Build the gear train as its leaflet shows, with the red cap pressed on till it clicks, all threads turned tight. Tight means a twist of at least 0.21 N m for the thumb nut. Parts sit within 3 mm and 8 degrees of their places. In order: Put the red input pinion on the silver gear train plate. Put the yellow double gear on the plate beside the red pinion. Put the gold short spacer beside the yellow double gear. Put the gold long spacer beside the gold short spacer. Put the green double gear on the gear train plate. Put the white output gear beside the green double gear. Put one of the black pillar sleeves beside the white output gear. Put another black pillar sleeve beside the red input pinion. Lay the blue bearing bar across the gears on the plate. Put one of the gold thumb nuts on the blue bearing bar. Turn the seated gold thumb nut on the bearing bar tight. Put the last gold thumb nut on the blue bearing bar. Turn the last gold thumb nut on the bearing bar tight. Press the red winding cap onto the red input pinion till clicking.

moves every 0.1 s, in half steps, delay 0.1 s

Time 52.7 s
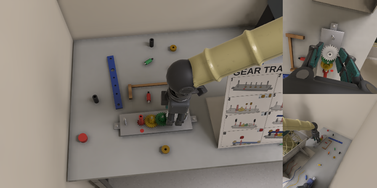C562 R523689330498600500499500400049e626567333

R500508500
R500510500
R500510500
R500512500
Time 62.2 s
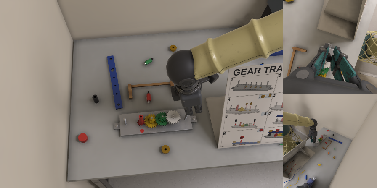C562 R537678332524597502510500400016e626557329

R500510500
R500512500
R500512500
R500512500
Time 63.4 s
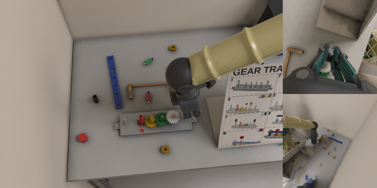C562 R537685332524597502510500401016e624561331

R500510500
R500510500
R500510500
R500510500
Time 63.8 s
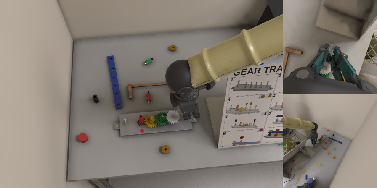C562 R538687332524597502510500401016e623562331

R500512500
R500512500
R500510500
R500510500
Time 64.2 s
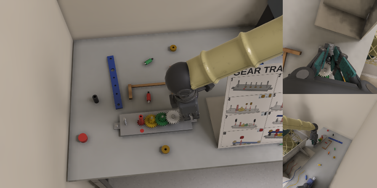C562 R538690332524597502510500401016e622564331

R500510500
R500512500e498512506
R500512500
R500508500
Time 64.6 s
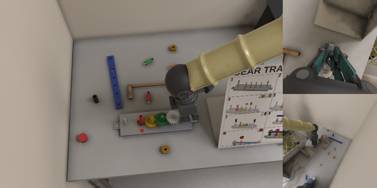C562 R538692332524597502510500400016e621565332

hold
hold
R500500500500500500510
hold
hold
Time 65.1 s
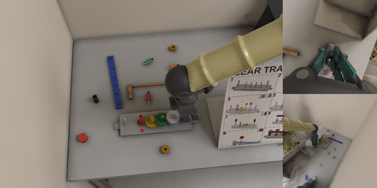C562 R538693332524597502510500400018e621566332

hold
R498494499
R498472499
R496448499
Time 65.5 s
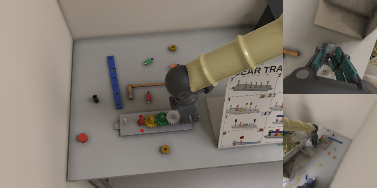C562 R538693332524597502510500400026e621566332

R479436504e509476489
R458442510499500502506
R431468516499500504500
R407492520499500507500
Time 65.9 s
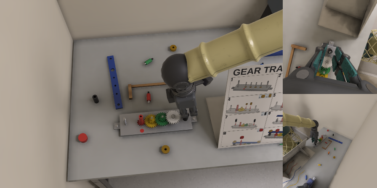C562 R534682333523597502510500401026e622561330

R397504520500500510500e435534504
R397506523500500510500e439540505
R399508524498500512500e438538501
R398508521500500513500e439538500
